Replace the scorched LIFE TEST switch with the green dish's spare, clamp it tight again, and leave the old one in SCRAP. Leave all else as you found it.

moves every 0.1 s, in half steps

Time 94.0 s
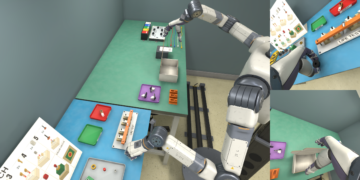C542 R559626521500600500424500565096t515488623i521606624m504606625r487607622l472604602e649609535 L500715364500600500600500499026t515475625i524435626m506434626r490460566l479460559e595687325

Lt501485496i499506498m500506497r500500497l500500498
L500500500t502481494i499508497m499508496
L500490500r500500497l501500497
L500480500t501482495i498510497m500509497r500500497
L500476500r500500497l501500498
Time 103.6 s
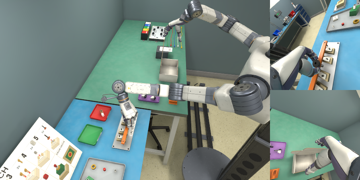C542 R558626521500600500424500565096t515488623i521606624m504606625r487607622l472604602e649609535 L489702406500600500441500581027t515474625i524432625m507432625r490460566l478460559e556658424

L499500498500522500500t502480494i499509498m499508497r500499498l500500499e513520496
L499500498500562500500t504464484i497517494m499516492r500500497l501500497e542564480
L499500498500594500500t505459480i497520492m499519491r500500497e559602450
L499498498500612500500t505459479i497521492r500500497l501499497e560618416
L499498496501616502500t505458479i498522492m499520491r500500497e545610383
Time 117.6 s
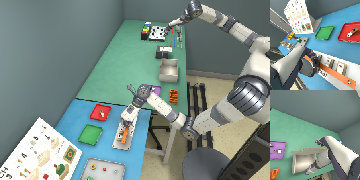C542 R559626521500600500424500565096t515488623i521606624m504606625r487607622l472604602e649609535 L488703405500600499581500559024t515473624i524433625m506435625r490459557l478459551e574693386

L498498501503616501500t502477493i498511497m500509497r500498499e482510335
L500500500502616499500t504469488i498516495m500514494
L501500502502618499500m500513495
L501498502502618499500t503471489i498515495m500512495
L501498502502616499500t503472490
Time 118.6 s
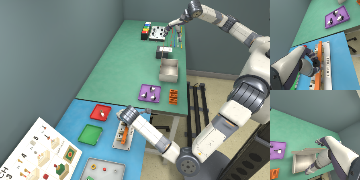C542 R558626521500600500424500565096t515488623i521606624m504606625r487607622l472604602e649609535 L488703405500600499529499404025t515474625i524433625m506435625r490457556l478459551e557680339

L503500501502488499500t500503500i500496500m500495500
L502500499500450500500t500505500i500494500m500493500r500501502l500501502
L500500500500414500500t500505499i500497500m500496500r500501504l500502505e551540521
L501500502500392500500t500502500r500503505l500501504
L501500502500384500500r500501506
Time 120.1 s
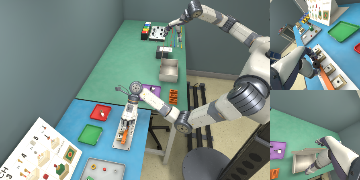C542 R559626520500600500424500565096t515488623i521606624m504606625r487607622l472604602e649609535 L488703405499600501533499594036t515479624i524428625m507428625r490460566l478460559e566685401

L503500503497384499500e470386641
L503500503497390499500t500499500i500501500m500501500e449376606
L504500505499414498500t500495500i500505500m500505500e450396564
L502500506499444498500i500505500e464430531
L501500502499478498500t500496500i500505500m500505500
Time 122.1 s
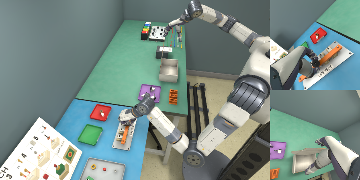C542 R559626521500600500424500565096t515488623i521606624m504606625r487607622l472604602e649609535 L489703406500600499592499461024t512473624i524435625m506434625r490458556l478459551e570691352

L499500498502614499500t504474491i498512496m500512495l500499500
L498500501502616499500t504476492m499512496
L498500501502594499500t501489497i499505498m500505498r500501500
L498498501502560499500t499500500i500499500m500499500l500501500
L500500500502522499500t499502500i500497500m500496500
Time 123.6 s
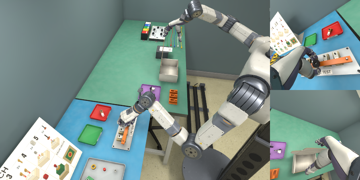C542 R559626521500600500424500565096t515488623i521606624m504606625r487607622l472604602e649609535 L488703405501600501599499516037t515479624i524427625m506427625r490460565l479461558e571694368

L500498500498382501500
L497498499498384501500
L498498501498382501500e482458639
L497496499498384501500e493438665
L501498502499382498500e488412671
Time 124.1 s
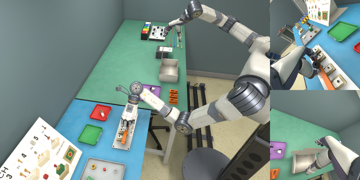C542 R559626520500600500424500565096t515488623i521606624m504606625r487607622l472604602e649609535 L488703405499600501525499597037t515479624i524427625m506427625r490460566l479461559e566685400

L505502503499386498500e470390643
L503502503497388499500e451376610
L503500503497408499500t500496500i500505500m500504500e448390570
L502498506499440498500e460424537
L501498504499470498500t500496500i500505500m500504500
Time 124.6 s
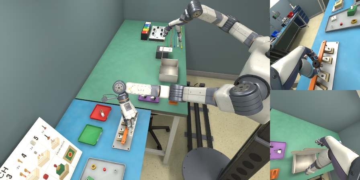C542 R558626521500600500424500565096t515488623i521606624m504606625r487607622l472604602e649609535 L488703405500600500443500582031t515476624i524431625m506430625r490460566l479461559e557659424

L501500502500488500500t500497500i500505500m500504500
L500500500t500497501i500501500m500504501
L500500500500500500500t500497500m500499500
Lt501491498i499507498m500504498
L500500500500506500500t503472490i498517495m500514494r500500498l500500498
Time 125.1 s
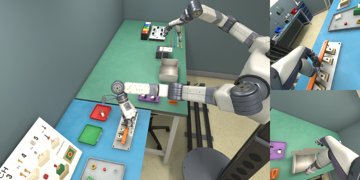C542 R559626521500600500424500565096t515488623i521606624m504606625r487607622l472604602e649609535 L488703406500600500439500579024t515473624i524434625m506433625r490460566l479461559e555658424

L500500500500518500500t505459480i496524491m499521490r500500497
L499500498500544500500r500500497l501500497e532546487
L499500498500578500500t504461481m499520491r500500497e552588459
L501498497500604500500t503464484i498522493m501518493r500500497l501500498e560612429
L499498498500614500500t501468487i499520494m501515494r500500497l500500498e554612399
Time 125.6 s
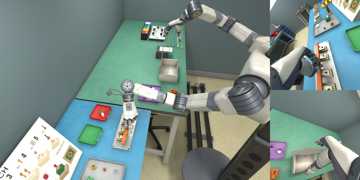C542 R559626521500600500424500565096t515488623i521606624m504606625r487607622l472604602e649609535 L488703406500600500496500600022t517472624i523435626m505435625r490460561l479461555e565673417

L499500498498618501500t500473490i499516495m501512495r500500497l500500498e538602369
L500500500500618500500t499480493i499512496m500509496l500500498e534582370
L500502500500618500500t498485496i499508498m501506498r500499497l500499498
L500500500500614500500t498489497i499506498m501504499l500499498e532546396
L500500500501614502500t498491498i499505499m501503499e504532357
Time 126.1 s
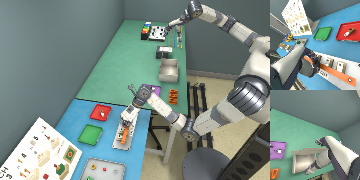C542 R559626521500600500424500565096t515488623i521606624m504606625r487607622l472604602e649609535 L488703406500600499584500554024t515473624i524435626m506434625r491459557l479460552e574692387

L500500500502616499500t499492498i500505499r499499499l500499499e486514334
L501500497502616499500t500489497i499506498m500505498
L502502499502616499500t501485496i499508498m500507498r499498499
L500500500502616499500t501482495i498509497m499509497
L500500500502616499500t502477492i498513496m499512495
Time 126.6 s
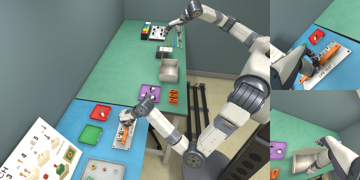C542 R559626521500600500424500565096t515488623i521606624m504606625r487607622l472604602e649609535 L489703406500600499593500463023t514473624i524436626m506434625r490457556l478459551e570691353

L499500498502616499500t502476492
L499500498502614499500t502475492
L497500499502596499500t501487497i499506498m500506498
L497500499502562499500t500501500i499500500m500500501
L497498499502526499500t500502500i500497500m500498500
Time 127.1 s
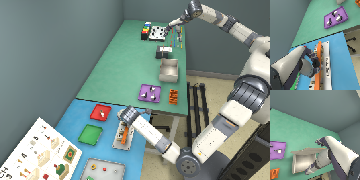C542 R559626521500600500424500565096t515488623i521606624m504606625r487607622l472604602e649609535 L489703406500600499529500404025t515474624i524435626m506434625r490457556l478459551e557680338

L497500499502496499500t499504500i500496500m500496500
L498500501502458499500t499505500i500492500m500494500r500501502l500501502e527522510
L500500500500420500500t500505500r501503503l501503503
L502500499500394500500t501501500i500496500m501498500r500502506l500502505e558548540
L500498500500386500500r500501504
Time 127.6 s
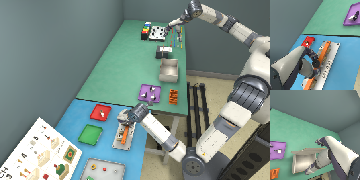C542 R559626520500600500424500565096t515488623i521606624m504606625r487607622l472604602e649609535 L489704405501600500577500437037t515479624i524427626m506428625r490460561l478461555e565686342

L499498503500384500500i500501500l501500502
L498498501498384501500r500500502l501500502
L498500501498382501500r500500502l500499503
L498498501498384501500r500500502l500500502
L501498502498384501500r500500502l500500502e480494598
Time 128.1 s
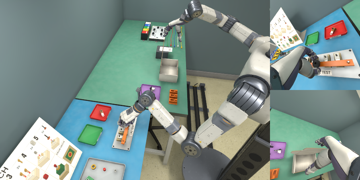C542 R559626521500600500424500565096t515488623i521606624m504606625r487607622l472604602e649609535 L488704405501600501594499534036t515479624i524428626m507428625r490460564l478461559e571694368

L501498502498384501500r500500502e467482589
L498498501498382501500
L496496499498382501500e481460637
L497496499498382501500e494440669
L501500502499384498500e493414671
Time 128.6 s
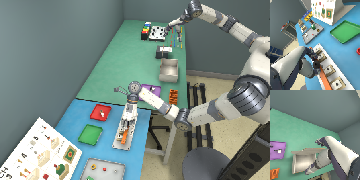C542 R559626521500600500424500565096t515488623i521606624m504606625r487607622l472604602e649609535 L488703405499600501516499599036t515479624i524428626m507428625r490460566l478461560e566685399

L503500503499386498500e474392646
L503500503497390499500e453380611
L501500504497406499500t500495500i500506500m500505500e449388572
L502500506499436498500e458420539
L501500504499472498500t500495500i500506500m500505500
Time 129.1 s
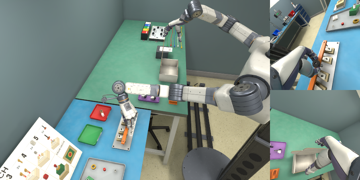C542 R558626521500600500424500565096t515488623i521606624m504606625r487607622l472604602e649609535 L488704406500600500441500581028t515475624i524433626m507432625r490460566l478461560e557659424

L500498500500504500500t500496500i500502500m500505500
L499498498500536500500t501483495i498510497m499508497r500500499l501500499e525538487
L499500498500574500500t504463484i497520492m499517491r500500497l501500497e549582464
L499500498500602500500t505458479i497524491m499520490e560610433
L499498498501614502500t506456476i497525490m499521490r500500497l501500497e556614403
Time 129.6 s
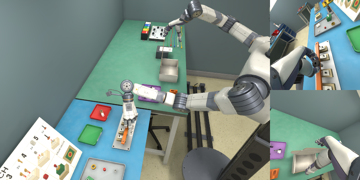C542 R559626521500600500424500565096t515488623i521606624m504606625r487607622l472604602e649609535 L488704406500600500493500600021t516471624i526436625m505435624r490460563l479461557e564672418

L499498498501614502500t506455475m500521490r500500497e537602373
L500498500498616501500t505459479i494520492m501520491l501499498e530582371
L499498498500616500500t504465483i493516493m501517492r500500497l500500498
L499498498500614500500t503472488i494513495m500514494l500500498e532546401
L499498498501610502500t501480493i496510497m501510496r500499497l500500498e509534370
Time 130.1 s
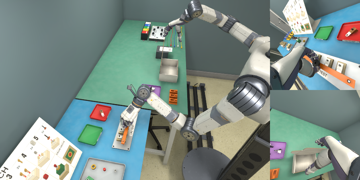C542 R559626521500600500424500565096t515488623i521606624m504606625r487607622l472604602e649609535 L489704406500600499582500557021t517471624i525436625m505434625r490460559l479461554e574692389

L497498499501604502500t499484495i497509497m501508497l500499498e486516346
L497498499502596499500t499485495i497509497m501508497l500499498
L499498498502584499500t498481494i498510497m501510496r499499499e490494402
L499498498502574499500t497474490i498513495m500512494l500499499
L499498498500562500500t498466485i498518493m499516492r500499499
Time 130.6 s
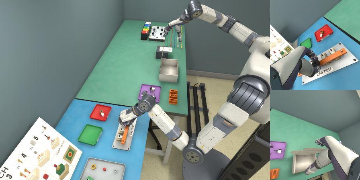C542 R559626521500600500424500565096t515488623i521606624m504606625r487607622l472604602e649609535 L488704406500600499599499484021t520471624i523436625m506435624r490459557l478459551e571693359

L499498498503546501500t498461481i497521492m499518491r500498499l500499499
L499496498503524501500t498459479i497522491m500520491
hold
Lt495462481m500518492
Lt494464483i497519493m499516493
Lt492468486i497517494m499514494
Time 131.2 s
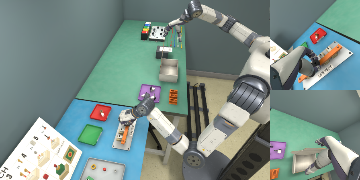C542 R559626521500600500424500565096t515488623i521606624m504606625r487607622l472604602e649609535 L489704406500600500595500469020t521470624i523436625m505435624r490457556l478458551e570692353

Lt491471487i498516494m500513494
Lt491473489i499515495m500512495
L497496499t490474489i499514495
Lt489475490
Li498513496m501511495
Lt490473489m501512495
L499496496500504500500
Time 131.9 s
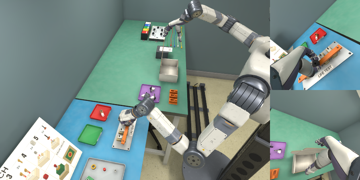C542 R559626521500600500424500565096t515488623i521606624m504606625r487607622l472604602e649609535 L489703406500600500595500469021t519471624i524437625m506435625r490457556l478458551e570692353

L499496496500516500500
L497496497500532500500t490474490i498512496m500512495
L497496497500542500500t489475490m500511495
L499496496500544500500i498511496
L497496497501530502500t488476490
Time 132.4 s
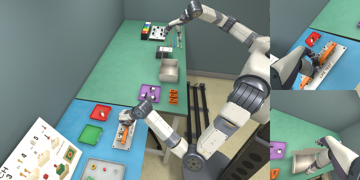C542 R559626521500600500424500565096t515488623i521606624m504606625r487607622l472604602e649609535 L489703406501600500584499446021t519471624i524437625m506435625r490457556l478458551e568689347

hold
Lt488474489i498512496
L497496497t488472488i498513496m500512495
Lt493477491i498510497m500510496
Lt496491498i499504499m500504499
Lt500501500i500499500m500499500
Lt499503500i500497500m500497500
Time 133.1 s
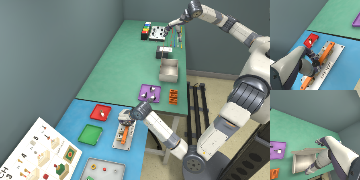C542 R559626521500600500424500565096t515488623i521606624m504606625r487607622l472604602e649609535 L489703406500600500581500442023t520473624i524435625m506434625r490457556l478458551e567689346

Lt498504500i500495500m500495500
Lt497509500i500490500m500491500r500500503l500501501
Lt496509500i500492500m500493500r500501504l501502506
Lt497505500r500504505l500501504
Lt498501500r500502505l500501502
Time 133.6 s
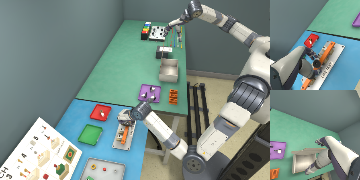C542 R559626521500600500424500565096t515488623i521606624m504606625r487607622l472604602e649609535 L488703405500600500581500441043t516483624i524425625m506425625r490459560l478460555e567689346

Lr500499504l501502503
L500498500r500499503
L500484500r500500502
L502464499t500505500i500494500m501495500l500500501
L508442499500494500500t500508500i500491500m501491500r500501501l500499501
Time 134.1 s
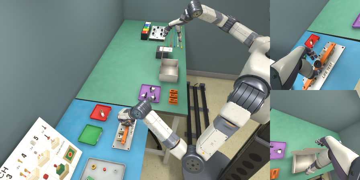C542 R559626521500600500424500565096t515488623i521606624m504606625r487607622l472604602e649609535 L488700405500600500581500441045t515483624i524423625m506423625r490459565l479462558e566688346

L518428498500484500500
L533426493499470498500l500499501
L544430492499460498500t500502500
L548436492500458500500
L546438493500460500500
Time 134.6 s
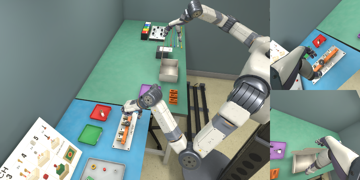C542 R559626521500600500424500565096t515488623i521606624m504606625r487607622l472604602e649609535 L497681404499600500594501465060t515490624i524416625m507416625r490460566l478461559e562687350

L538452493499468498500
L527466497499476498500
L514484497
hold
L500500500
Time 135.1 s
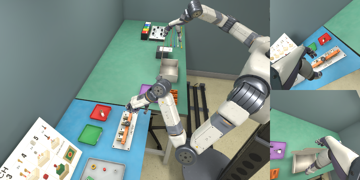C542 R559626521500600500424500565096t515488623i521606624m504606625r487607622l472604602e649609535 L503673403500600500598500482060t515491624i524416625m507416625r490460566l478461559e560687354

hold
hold
hold
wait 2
L500504500
hold
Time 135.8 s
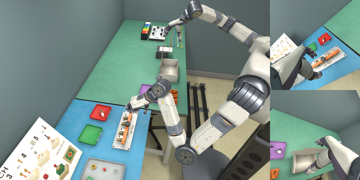C542 R559626521500600500424500565096t515488623i521606624m504606625r487607622l472604602e649609535 L503674403500600500598500482060t515491624i524416625m507416625r490460566l478461559e560687354

hold
hold
hold
hold
hold
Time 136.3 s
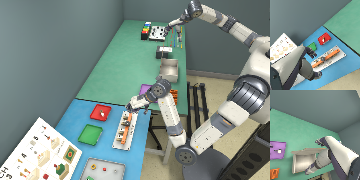C542 R559626521500600500424500565096t515488623i521606624m504606625r487607622l472604602e649609535 L503674403500600500598500482060t515491624i524416625m507416625r490460566l478461559e560687354

hold
hold
hold
hold
hold
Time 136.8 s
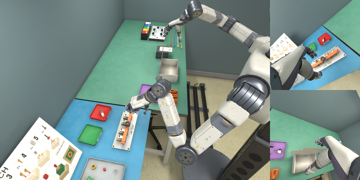C542 R559626521500600500424500565096t515488623i521606624m504606625r487607622l472604602e649609535 L503674403500600500598500482060t515491624i524416625m507416625r490460566l478461559e560687354

done
